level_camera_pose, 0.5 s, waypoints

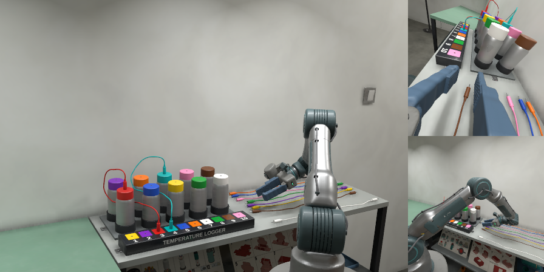R 250 603 1630, -85 43 -29, -34 -5 94, 36. Base. Camera 691, 1 22 98, 100 -3 0
R562651658415543471466495594036 B500500500

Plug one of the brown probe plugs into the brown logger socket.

R564662661410537475472495596036
